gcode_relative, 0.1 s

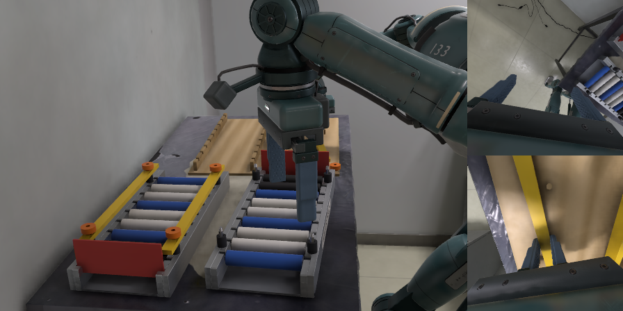R 357 -620 20, 0 -1 -100, 99 17 -1, 21. L 355 459 310, -1 0 -100, 35 -93 0, 110. Base. Camera 304 1087 590, 17 -92 -35, -98 -16 -6

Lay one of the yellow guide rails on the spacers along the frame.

T1 G91 G1 X0.1 Y0.5 Z9.3 A0.0 B0.0 C0.0 S13.7
